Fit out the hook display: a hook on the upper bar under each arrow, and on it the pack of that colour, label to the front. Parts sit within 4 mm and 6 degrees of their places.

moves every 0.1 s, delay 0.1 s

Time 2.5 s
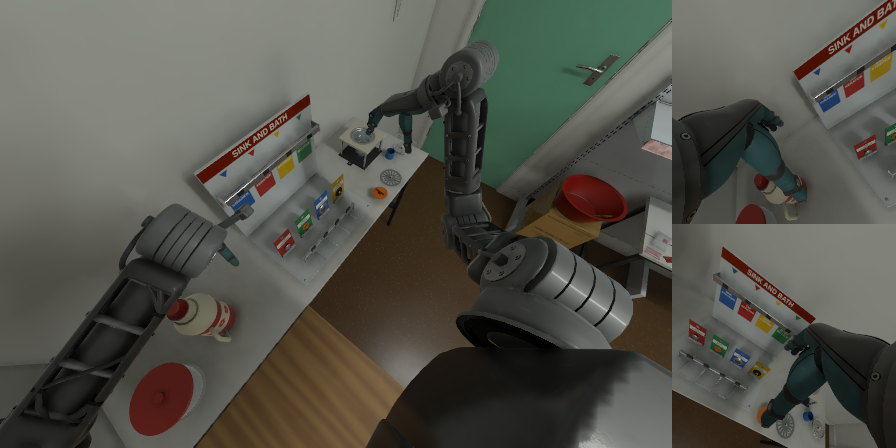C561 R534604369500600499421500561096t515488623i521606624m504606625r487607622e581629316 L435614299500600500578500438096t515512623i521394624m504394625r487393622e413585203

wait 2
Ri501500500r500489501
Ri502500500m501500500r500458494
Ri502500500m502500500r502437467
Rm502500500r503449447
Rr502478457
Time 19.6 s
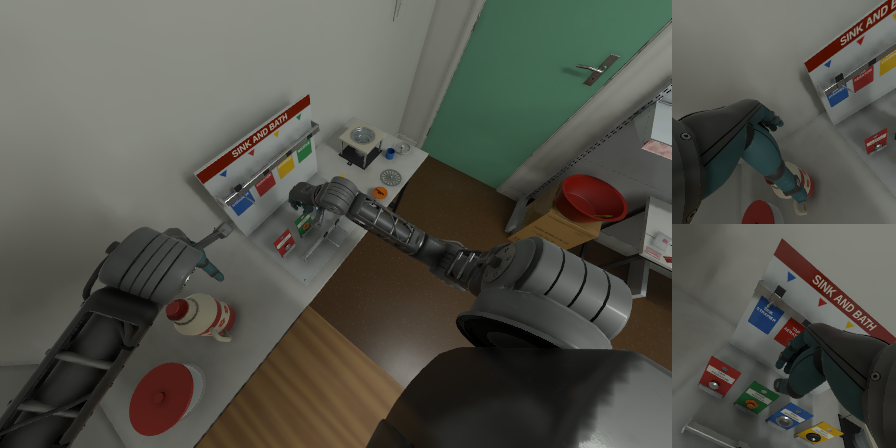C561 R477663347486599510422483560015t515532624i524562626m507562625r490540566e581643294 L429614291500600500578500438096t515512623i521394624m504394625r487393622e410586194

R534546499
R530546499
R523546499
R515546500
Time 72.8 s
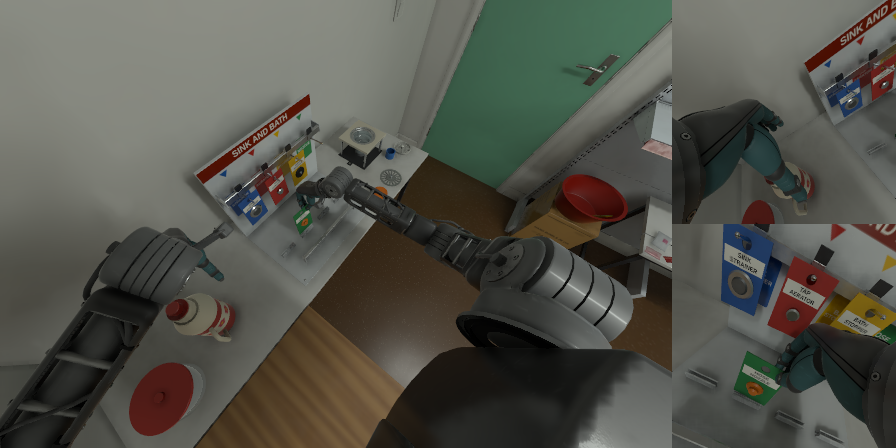C561 R472677366487598489422496562000t515540624i524553625m506552625r490540561e574636309 L429614291500600500578500438096t515512623i521394624m504394625r487393622e410586195

R518474526501500501500
R524473535501500502500r500501497
R528472541501499502500
R529471544501499502500
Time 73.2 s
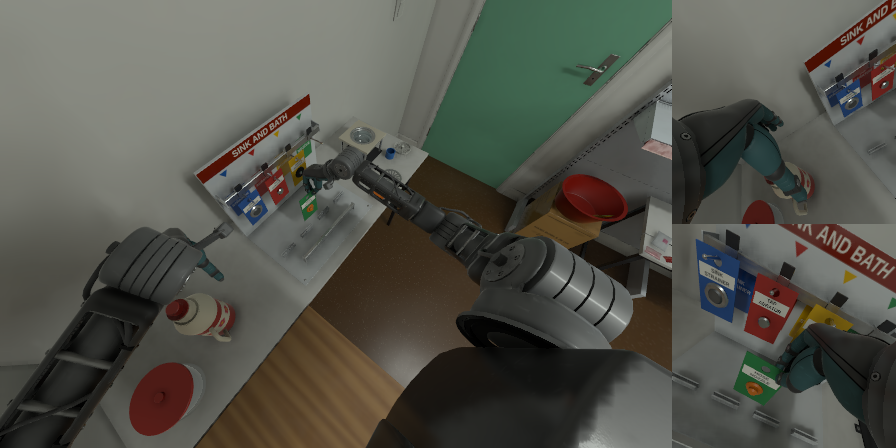C561 R481666379485598490422494562000t515540624i523553625m506552625r490541558e578631315 L429614291500600500578500438096t515512623i521394624m504394625r487393622e410586194

R529471544502500502500r500501499
R530471543
R529472543502500502500
R527472544502500503500r500501499
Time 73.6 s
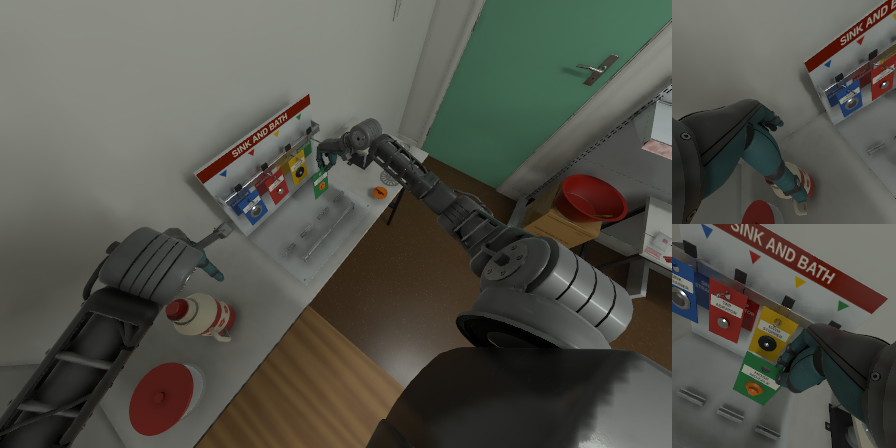C561 R494653399481598492422490561000t515540624i523553625m506552625r490542557e581623322 L429614291500600500578500438096t515512623i521394624m504394625r487393622e410586194

R518478544
R507483542
R497490534
R493496524
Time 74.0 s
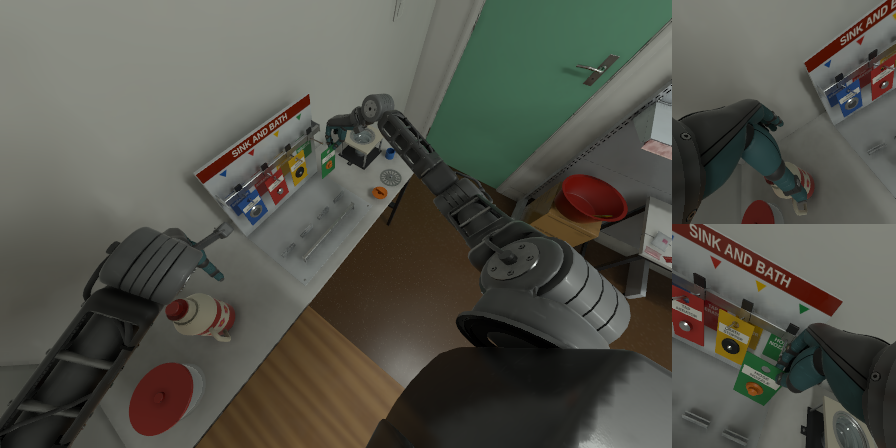C561 R497647414480598493422488561000t515540624i523553625m506552625r490543556e575616330 L429614291500600500578500438096t515512623i521394624m504394625r487393622e410586194

R494500512
hold
hold
hold
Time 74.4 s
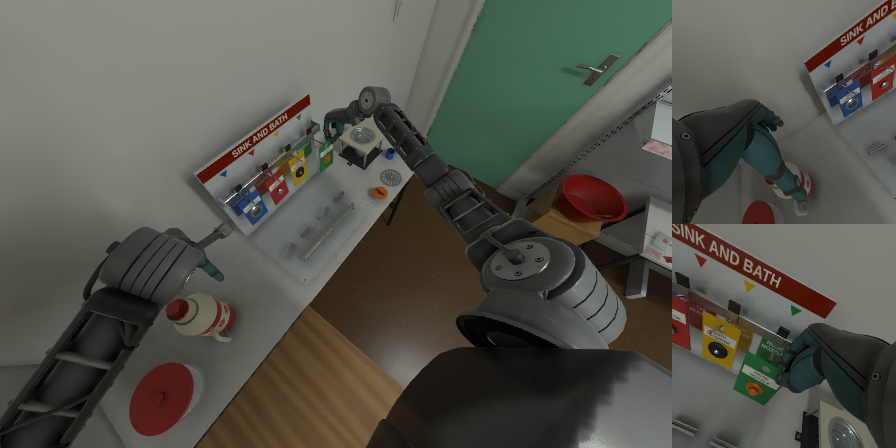C561 R495647417480598493422488561000t515540624i523553625m506552625r490543556e571615332 L429614291500600500578500438096t515512623i521394624m504394625r487393622e410586195

R500500500
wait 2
R497500502502498500500
R493500504503497501500
R490500506
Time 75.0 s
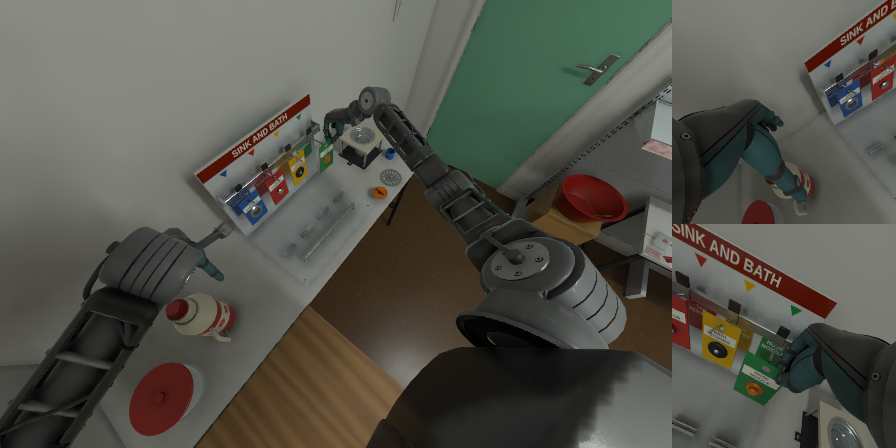C561 R494647418480598495421487559000t515540624i523553625m506552625r490543556e570615332 L429614291500600500578500438096t515512623i521394624m504394625r487393622e410586195

R490501507501499500500
R489501508
R489502509
R489502509
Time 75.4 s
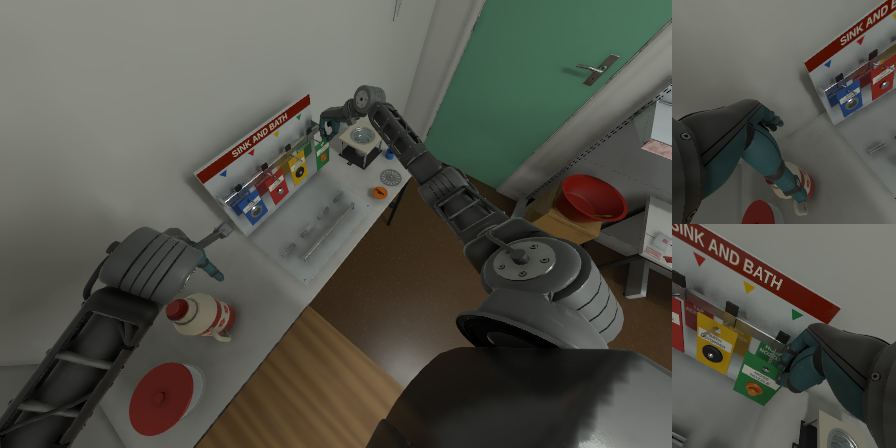C561 R490647421480598495420486558000t515540624i523553625m506552625r490543556e564613334 L429614291500600500578500438096t515512623i521394624m504394625r487393622e410586195

R489503508
R490503507
R493503505
R497502503
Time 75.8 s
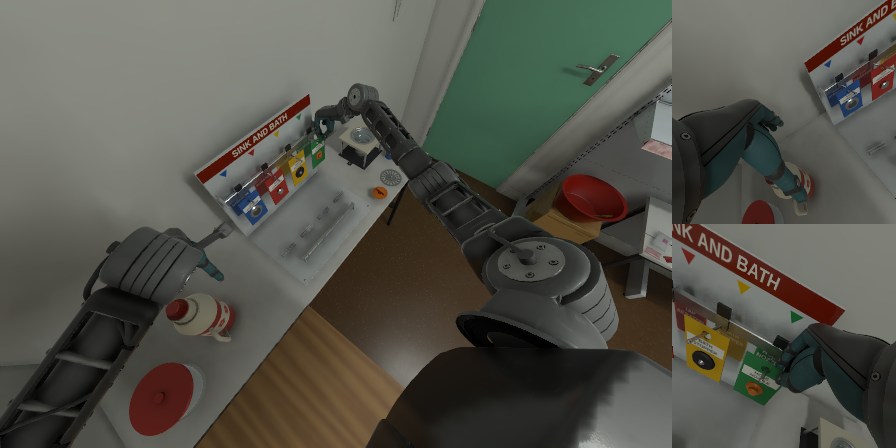C561 R486648424480598495420486558000t515540624i523553625m506552625r490543556e558610335 L429614291500600500578500438096t515512623i521394624m504394625r487393622e410586195

hold
R500500500
Rt500512496
hold
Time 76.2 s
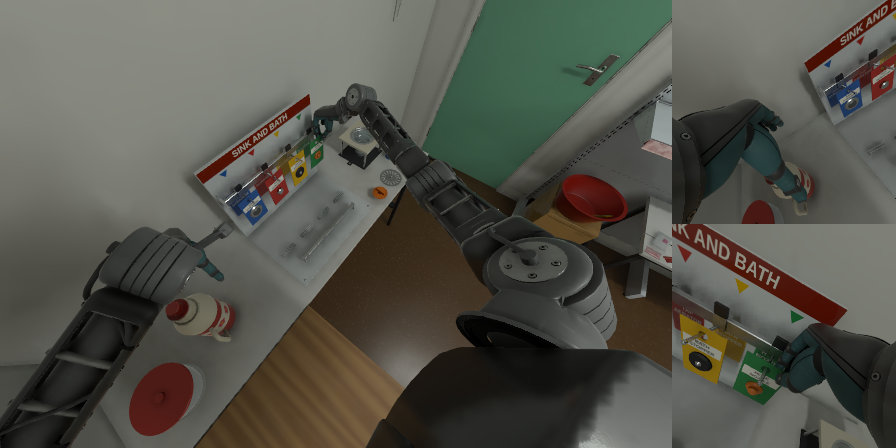C561 R485649424480598496420486558000t515540624i523553625m506552625r490543556e558610335 L429614291500600500578500438096t515512623i521394624m504394625r487393622e410586195

hold
Rt500506498i500497499m500497499
Rt501500500i500501500m500499500
Rt500498500i500502500m500502500
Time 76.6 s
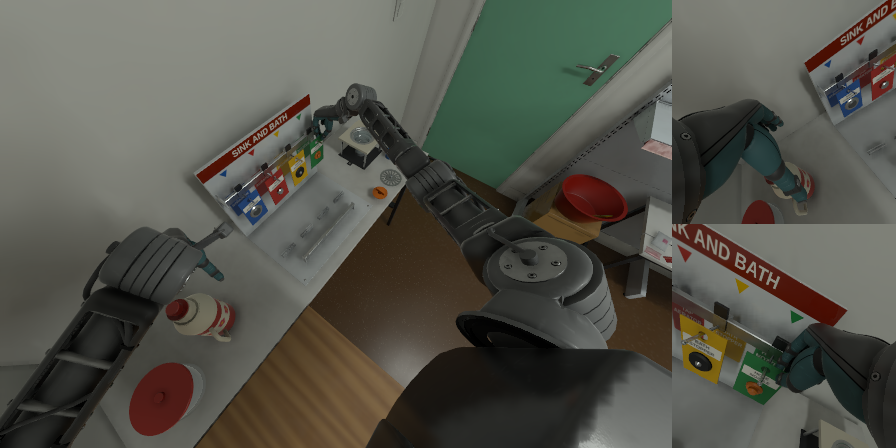C561 R486649424480598496420486558000t515540624i524553625m507553625r490543556e558610335 L429614291500600500578500438096t515512623i521394624m504394625r487393622e410586194

R500499500t500496500i500504500m500504500
R501492501501500501500t500490500i500511500m500512500r500499502
R502483501502500503500t500481500i499514500m500516500r500499505
R505477500502500503500t500485500i500515500m500516500r500499505
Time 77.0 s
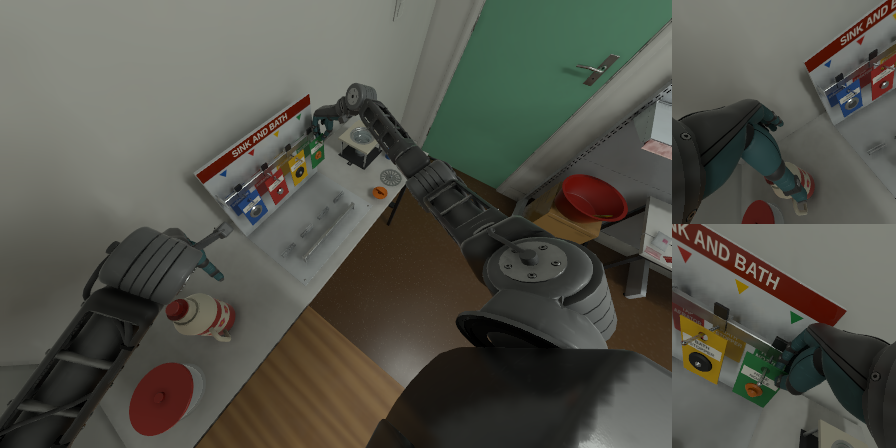C561 R486647424479598497420485558013t515532624i524561625m507561625r490542557e559610335 L429614291500600500578500438096t515512623i521394624m504394625r487393622e410586195

R509476495503500503500r500499506
R518481482504501502500r500499505
R526489468506502501500r500499504
R532494458507502500500
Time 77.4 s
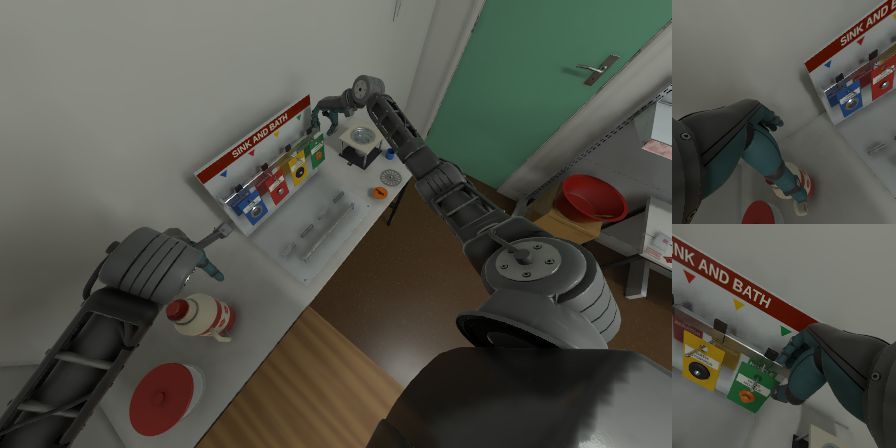C561 R494637417475597503422478558038t515520624i524573625m507574625r490541565e574614331 L430613290500600500578500438096t515512623i521394624m504394625r487393622e411586194

R533493454507502500500e557519468
R533492453507502500500r500500501e551516464
R533494454506502499500e544515462
R527496464505502499500e532512468
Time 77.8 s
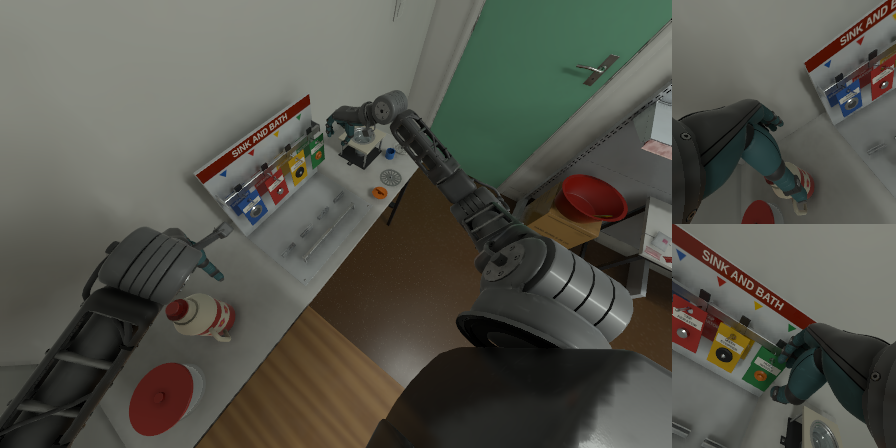C561 R506635400476596514424472558038t515520624i524573625m507574625r490540566e595622317 L429614291500600500578500438096t515512623i521394624m504394625r487393622e410586194

R519497476504501500500e520509476 L500500500
R509498488
hold
R500500500
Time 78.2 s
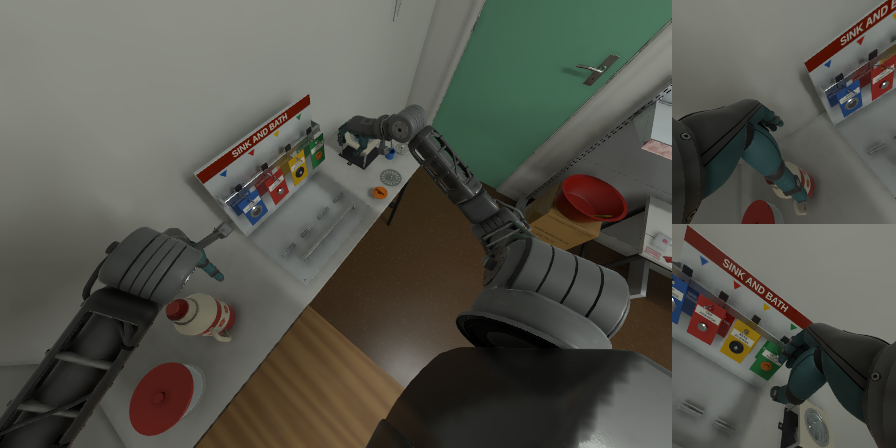C561 R511634393476595518424470558038t515520624i524573625m507574625r490540566e600624310 L429614291500600500578500438096t515512623i521394624m504394625r487393622e410586194

hold
R500500500
hold
hold
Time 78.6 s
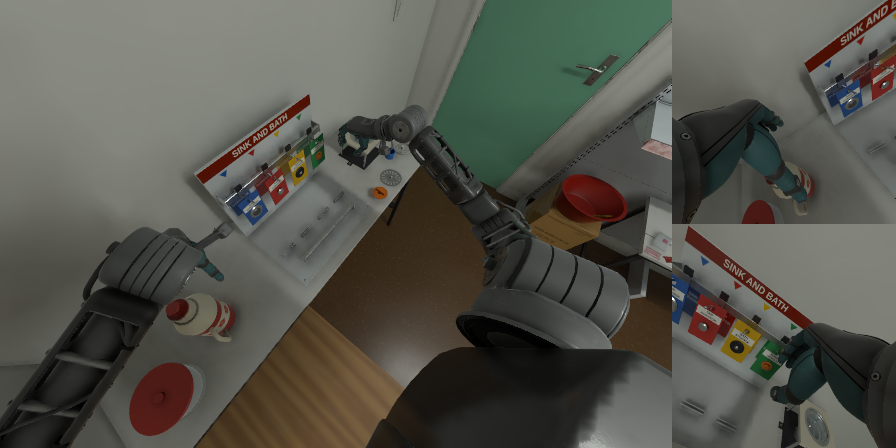C561 R511634393476596518424470558038t515520624i524573625m507574625r490540566e600624311 L429614291500600500578500438096t515512623i521394624m504394625r487393622e410586194

hold
hold
hold
hold
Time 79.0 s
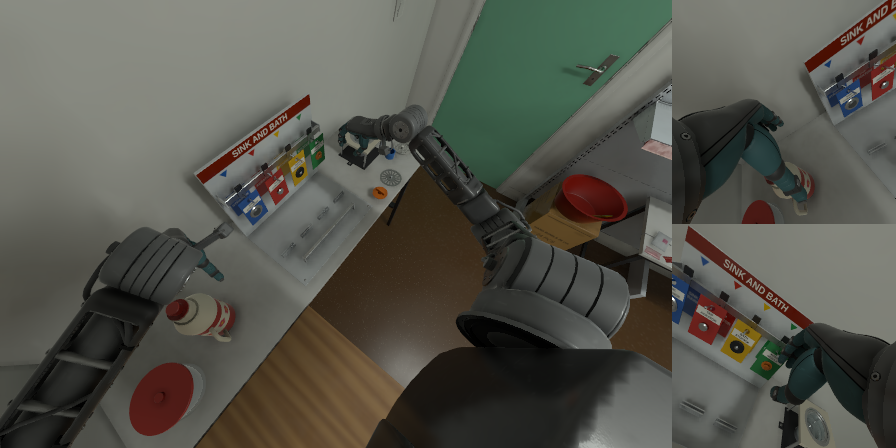C561 R511634393476596518424470558038t515520624i524573625m507574625r490540566e600624311 L429614291500600500578500438096t515512623i521394624m504394625r487393622e410586194

done
